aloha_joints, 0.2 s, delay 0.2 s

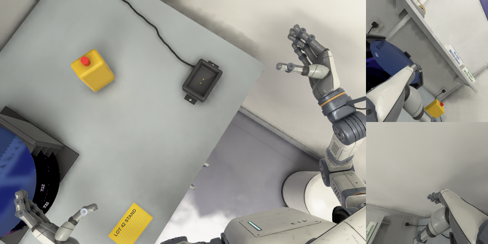R joints 17 15 -1 144 19 -76 112, 468 -120 336, 65 76 3, 73 -61 -29, 96, tips 15 -12 123, 21 106 124, 4 106 125, -13 107 122, -28 104 102. L joints -6 7 93 127 87 -76 42, 258 462 281, 92 -38 -1, -38 -92 -7, 96, tips 15 36 106, 21 -130 107, 4 -131 108, -13 -131 104, -30 -123 85. Torso joints 617. Camera 259 183 1018, 14 -4 -99, -21 -98 1
[-0.107, 0.129, 1.615, 2.208, 1.520, -1.325, 0.726, 1.00, 0.015, 0.036, 0.106, 0.021, -0.130, 0.107, 0.004, -0.131, 0.108, -0.013, -0.131, 0.104, -0.030, -0.123, 0.085, 0.295, 0.260, -0.018, 2.507, 0.338, -1.322, 1.960, 1.00, 0.015, -0.012, 0.123, 0.021, 0.106, 0.124, 0.004, 0.106, 0.125, -0.013, 0.107, 0.122, -0.028, 0.104, 0.102, 0.617]

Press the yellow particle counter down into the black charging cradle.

[0.066, 0.209, 1.152, 2.454, 0.728, -1.328, 1.184, 1.00, 0.015, 0.036, 0.107, 0.021, -0.130, 0.107, 0.004, -0.130, 0.108, -0.013, -0.131, 0.104, -0.031, -0.125, 0.084, 0.295, 0.260, -0.018, 2.507, 0.339, -1.322, 1.960, 1.00, 0.015, -0.012, 0.123, 0.021, 0.106, 0.124, 0.004, 0.106, 0.125, -0.013, 0.107, 0.122, -0.028, 0.104, 0.102, 0.617]
